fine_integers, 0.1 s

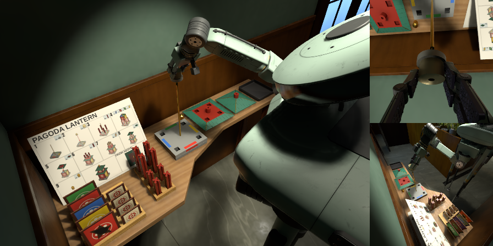R 731 -150 401, 59 -13 -80, 21 98 0, 40. Base. Camera 56 422 889, 56 -50 -66, -69 -73 -4
73093,-15045,40128,2592,24842,-880,4042,0,0,0

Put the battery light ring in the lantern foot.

72991,-15125,39475,2615,24884,-891,2810,-16,-3,0
